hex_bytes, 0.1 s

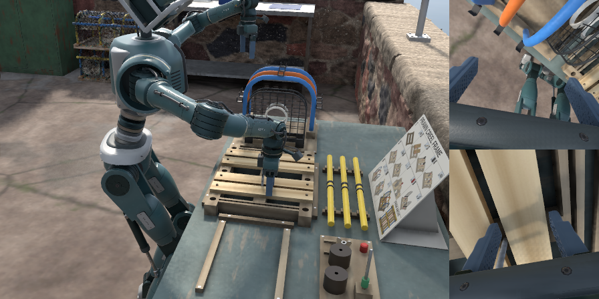R 163 765 1326, 0 100 0, -19 0 -98, 61. L 104 468 1953, 0 100 -1, 28 -1 -96, 110. Base. Camera 826, 1 43 90, 100 -2 0

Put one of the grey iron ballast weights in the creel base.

8027FF72B800800800719800800800800800800000800800800
